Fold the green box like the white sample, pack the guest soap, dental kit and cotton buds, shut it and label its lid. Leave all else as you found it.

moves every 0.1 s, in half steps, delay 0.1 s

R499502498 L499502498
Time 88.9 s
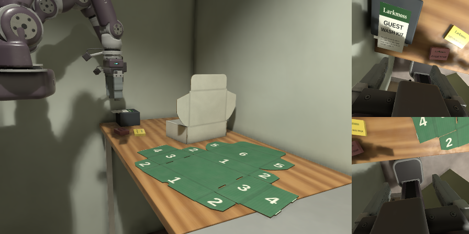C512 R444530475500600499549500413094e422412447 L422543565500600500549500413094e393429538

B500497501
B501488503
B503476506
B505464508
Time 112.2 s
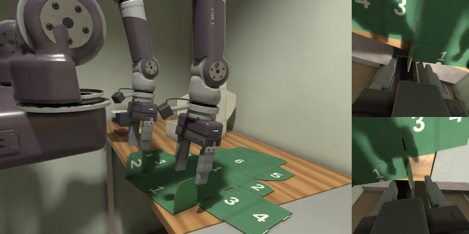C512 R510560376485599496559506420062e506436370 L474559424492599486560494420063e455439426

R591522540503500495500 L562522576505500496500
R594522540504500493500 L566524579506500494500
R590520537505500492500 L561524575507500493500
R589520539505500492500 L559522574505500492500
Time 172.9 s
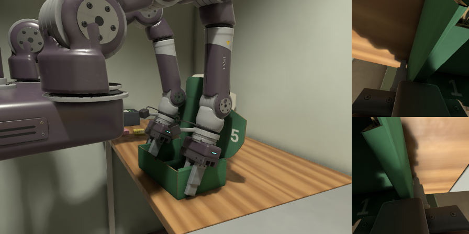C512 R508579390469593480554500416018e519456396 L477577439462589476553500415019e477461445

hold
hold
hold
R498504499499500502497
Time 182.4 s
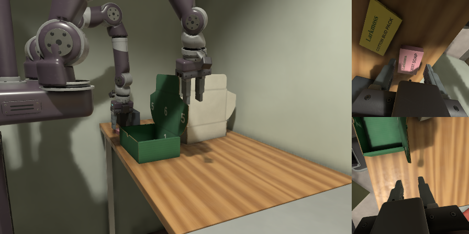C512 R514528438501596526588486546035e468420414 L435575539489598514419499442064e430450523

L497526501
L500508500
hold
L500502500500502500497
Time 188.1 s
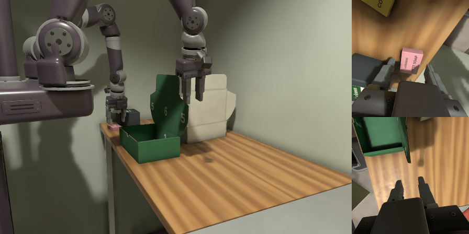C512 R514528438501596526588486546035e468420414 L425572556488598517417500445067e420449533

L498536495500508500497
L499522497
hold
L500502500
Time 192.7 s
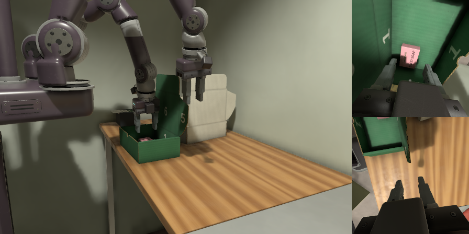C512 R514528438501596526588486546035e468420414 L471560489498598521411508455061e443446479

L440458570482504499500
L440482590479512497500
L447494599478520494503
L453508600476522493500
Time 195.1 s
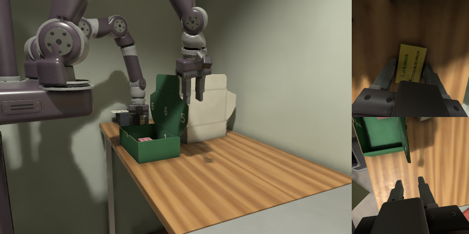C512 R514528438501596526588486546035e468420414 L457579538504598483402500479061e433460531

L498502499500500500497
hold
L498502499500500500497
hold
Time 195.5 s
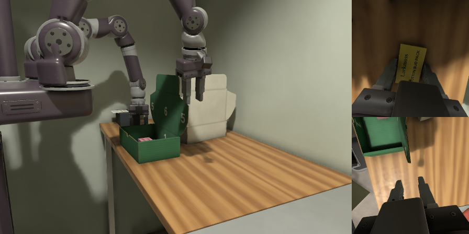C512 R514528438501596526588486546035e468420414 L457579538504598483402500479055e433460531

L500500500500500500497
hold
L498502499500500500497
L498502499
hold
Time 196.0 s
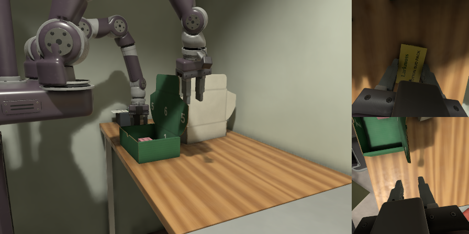C512 R514528438501596526588486546035e468420414 L457579538503598483402500479051e433460531

hold
L496456491
L491412479501498498500
L479408452501496498500
L470428423501494498500
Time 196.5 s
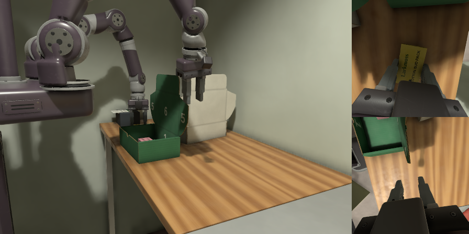C512 R514528438501596526588486546035e468420414 L456570537504598483402500478051e431451528

Re500502500 L478444405499492497500e489428439
L493454395499490497500
L512468392497490496500
L529476392498488495500
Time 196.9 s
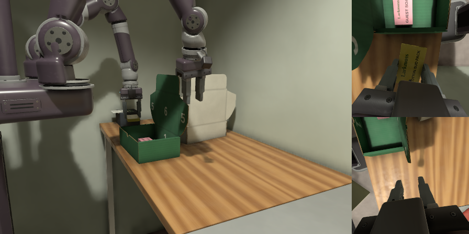C512 R514528438501596526588486546035e468420414 L453557518507599484404503472051e428436515

L539478394498486495500
L546478398498484495500
L556486401499486497500
L564498403501488498500
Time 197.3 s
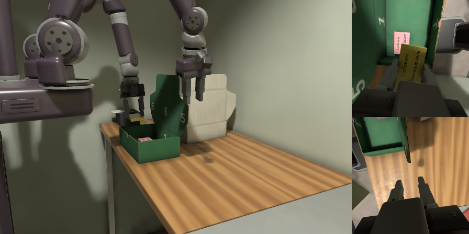C512 R514528438501596526588486546035e468420414 L461552496513598486407506463051e430431498

L571512407500492500500
L574522413500494500500
L567544430
L555568448499496497500
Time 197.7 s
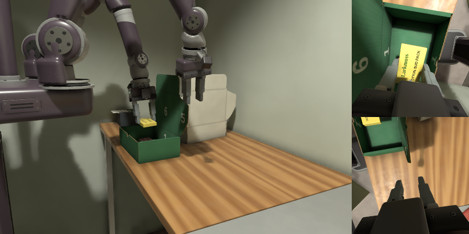C512 R514528438501596526588486546035e468420414 L475554476513598488410506457051e437435484

L535586471
L517592494
L510580503
L507560504500500500510
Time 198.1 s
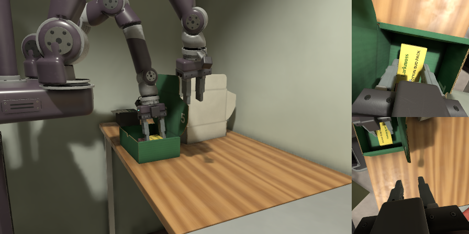C512 R514528438501596526588486546035e468420414 L483570469514598488411507455051e447451479

L503532502
hold
hold
hold
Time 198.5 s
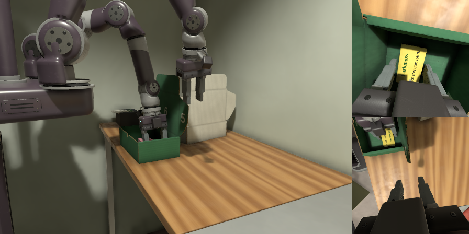C512 R514528438501596526588486546035e468420414 L484578470513598488411506455061e450458479

hold
L495458497
L490414497
L482398504500494500500
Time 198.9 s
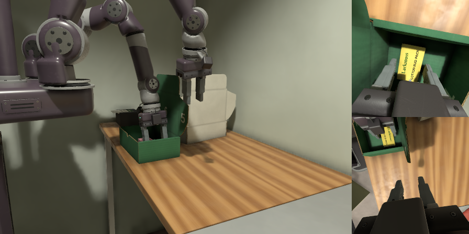C512 R514528438501596526588486546035e468420414 L483572469514598488411507455061e449455479

L473408519502488501500
L460440551505478503500
L449470579509466505500
L445490593510460503500
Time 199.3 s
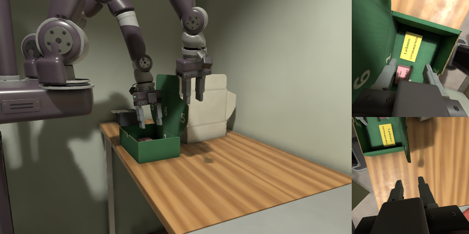C512 R514528438501596526588486546035e468420414 L477556477514599492417507445061e439438481

L444496595507462499500
L450498589504468497500
L454500582502472497500
L454502582500474496500
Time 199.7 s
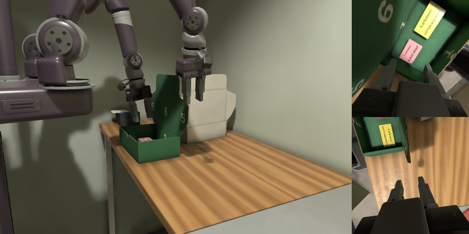C512 R514528438501596526588486546035e468420414 L467554495516599499434510426061e434433491

Re500498500 L453504588498474492500e442506554
Re500496500 L449504595496472491500e433512554
L455506601495470493500
L467508603492468493497
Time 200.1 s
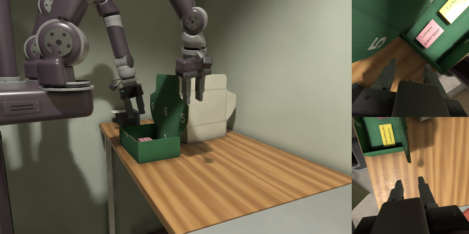C512 R514528438501596526588486546035e469420414 L458554514522598500450511414061e423434502

L485514604491466495500
L504520603491464495500
L523524602492464498500
L535526600491464500500
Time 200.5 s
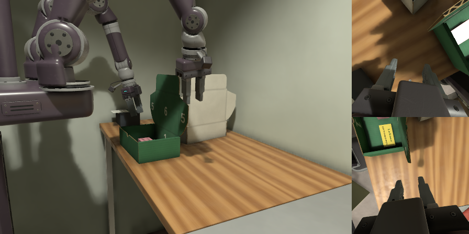C512 R514528438501596526588486546035e469420414 L457556536526597499473506404058e417439516

L546528597493466501500
L553526594495468502500
L557524590496470500500
L560522589498470499500
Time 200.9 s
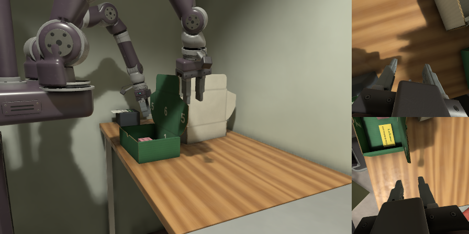C512 R514528438501596526588486546035e468419414 L467562556525597499497499400058e424448529

L564522586501472498500
L567522586503472499500
L567520586504472497500
L556518571504476497500
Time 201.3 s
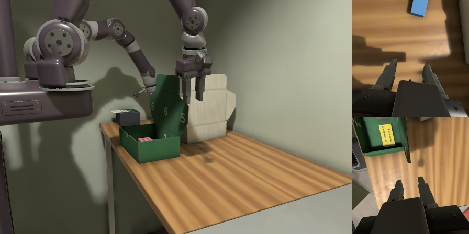C512 R514528438501596526588486546035e468419414 L481566575524597503517499401058e429462536

L530510540
hold
hold
hold
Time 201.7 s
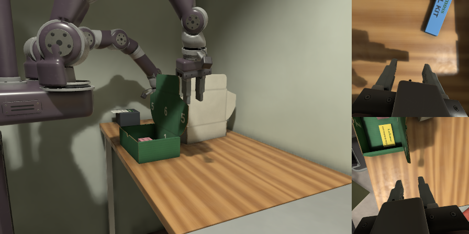C512 R514528438501596526588486546035e468419414 L486567582525597506525500403058e432473539

B503500497
B512501488
B527502473
B540502461
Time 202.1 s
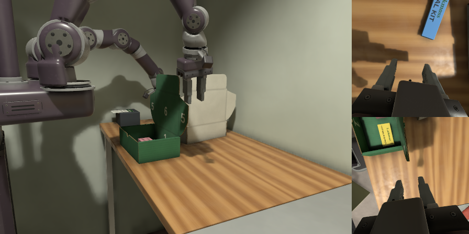C512 R516528437502596526589486544035e470420414 L492567581526596506522500403058e435472539

B546502455
B544502457
B534502465
B519501479
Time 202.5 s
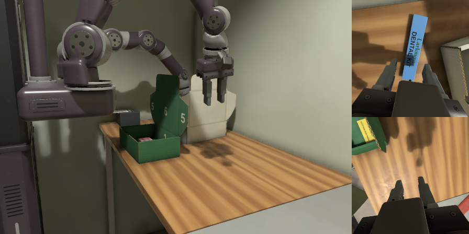C512 R531528433505597526594487532035e481420416 L525568579525597503510500400058e461472544

hold
hold
hold
hold
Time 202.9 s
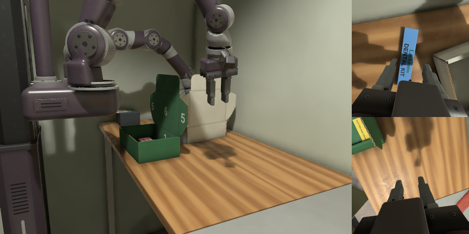C512 R532528431506596526594486530035e483419415 L530567577526597502508500400058e469472545

hold
hold
hold
L497518503500498500500
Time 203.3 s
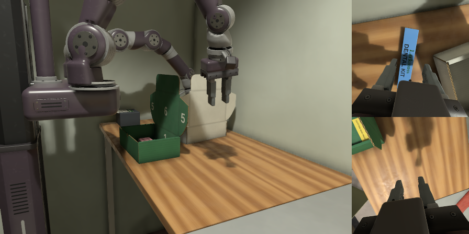C512 R532528431506596526594486530035e484420415 L530567578526597502508500400058e469472545

L497536509500496500497
L497542509
L497536508500498500497
L497532503
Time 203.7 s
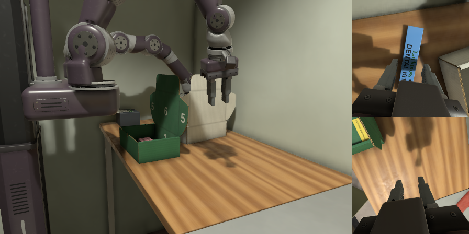C512 R533528431506596526594486530035e484420415 L530574579525597502509500400052e469478546

L498530499
L498520499
L500506500501500498500
L498500499
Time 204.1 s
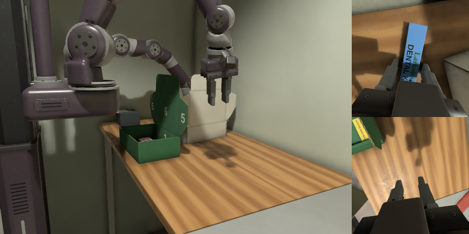C512 R532528431506596526594486530035e484420415 L530579580525597502510500400052e470483546

L498500499500500500497
L498500499500500500496
L498502499500500500497
hold
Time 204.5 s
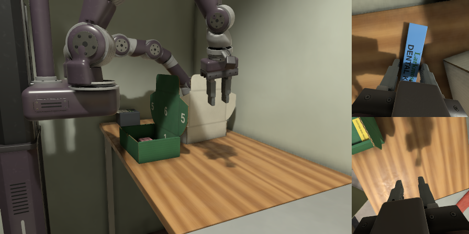C512 R532528431506596526594486530035e484420415 L530579580526597502510500400046e469483546

L498500499500500500497
hold
L498500499500500500497
hold
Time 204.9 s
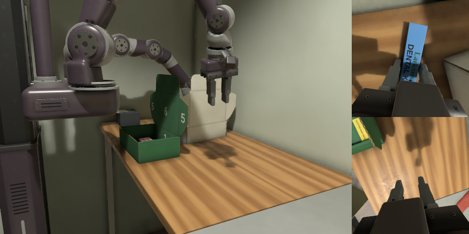C512 R532528431506596526594486530035e484420415 L530579580526597502510500400040e469483546

L498500499500500500497
hold
L498502499500500500497
hold
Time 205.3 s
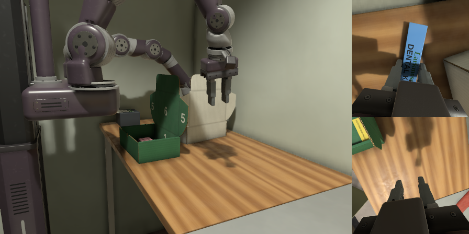C512 R532528431506596526594486530035e484420415 L530579580526597502510500400035e469483546

L500502500500500500497
hold
hold
hold
R518500540500494500500 L480464495500502500500
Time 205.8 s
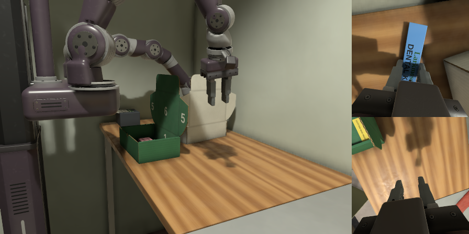C512 R532528431506596526594486530035e484420415 L530579580526597502510500400034e469483546

R535498580500490500500 L461430490500504500500
R544496598500488500500 L442422484501508498500
R544496598501488498500 L427440472500514500500
R544496598501488498500 L420450463499518502500
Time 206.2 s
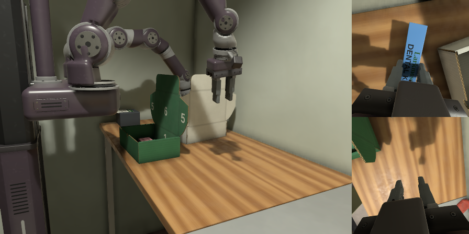C512 R539528445504597525593487536035e488422422 L523568578526596502507500400034e466467546

R542496591503488499500 L416454462499518502500
R524498557 L414456461499518502500
R507500522 L420458463499518502500
R499500502 L448472473
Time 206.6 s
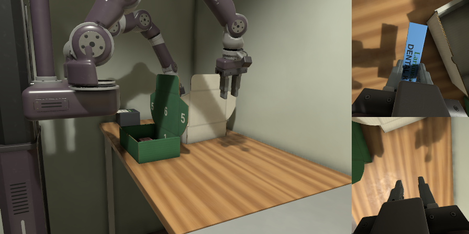C512 R547527462502597525590487543035e494428430 L506558570526596499494500400034e456449543

L481490489
hold
L500502500500502500500
hold
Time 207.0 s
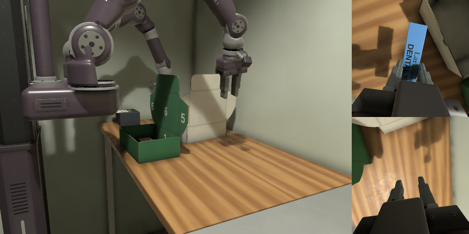C512 R547527463502596526590486542035e494428430 L499554567526597497489500401034e453444541

L496500499
hold
B499500500
B492499501
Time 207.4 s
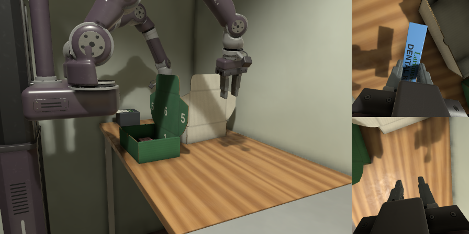C512 R547527463502596526590486542035e494428430 L499554567526597497489500401034e453444541

B478498502
B463497503
B451496504
B444495506
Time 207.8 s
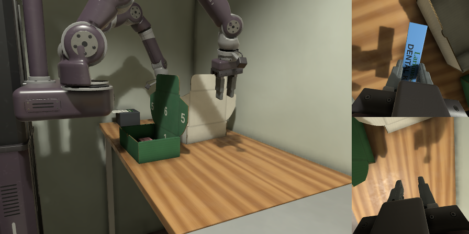C512 R540528459502597526589487543035e487427427 L492555564525597497489500401034e445444537

B442495506
B444495505
B451496504
B461497504
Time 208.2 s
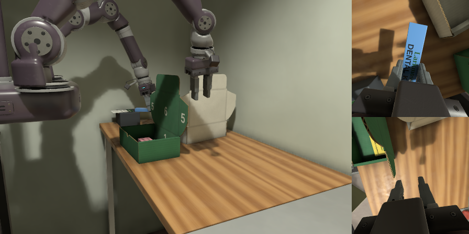C512 R519527449502596526589486544035e466428415 L468554552526597498491500400034e423444526

B475498503
hold
hold
L500504496499502502500 B500500500
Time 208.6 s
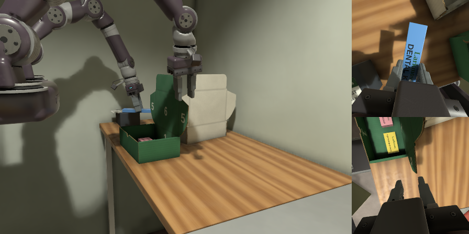C512 R508527443502596527588486545035e456428410 L457554546526596498492501400034e412444520

L470500462499510502500
L438494427501522503500
L435492406499528502500
L451496399497532503500
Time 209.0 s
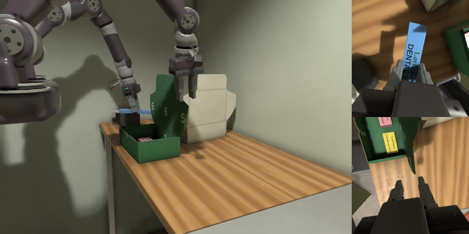C512 R508527444502596526588486545035e457428410 L451554539525597497484501401034e409440516

L481500394495536502500
L507502387495542502500
L526506388497550501500
L537508392498556499500
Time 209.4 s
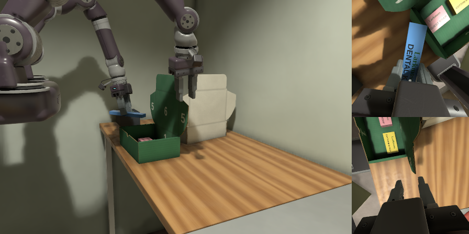C512 R509527444502596526588486545035e457428410 L447553517521597489459498409034e408436506

L545510395499556497500
L551510395499552497500
L559506398499548497500
L560508405499542497500
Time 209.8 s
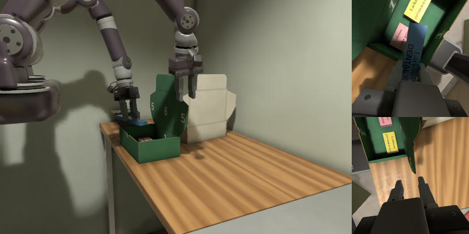C512 R509527444502596526588486545035e456428410 L456555495516597482427499432034e416439495

L551530419497534497500
L536558435497526497500
L515580461498516499500
L500590483
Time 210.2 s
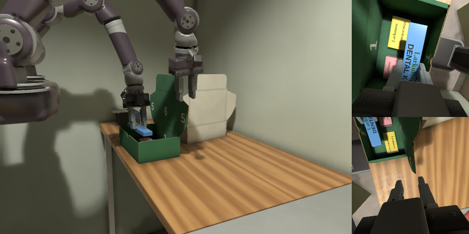C512 R509527444502596526588486545035e456428410 L467561478511597478412499452034e426447486

L491580495
L493558497499500497510
L496530499
L496512499
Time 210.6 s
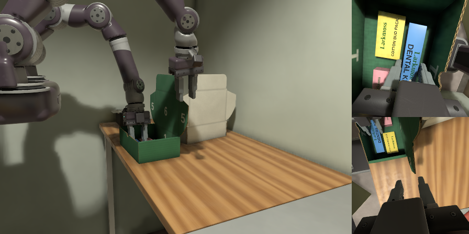C512 R509527444502596526588486545035e456428410 L466577475510597477411499455044e431460485

hold
hold
R504508519e500502500 L502464501e500464500
R506512534500502500500e503508508 L507418505e489426500
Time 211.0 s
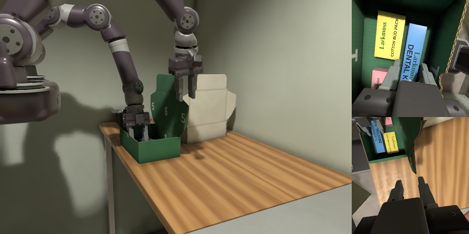C512 R509527444502596526588486545035e457428410 L467577475513596477411501455044e430460485

R504510527e507512516 L509394514500500500500
Re502506505 L503396525503502499500
R497500501500500500500 L495404547503502499500
L488418570505502498497
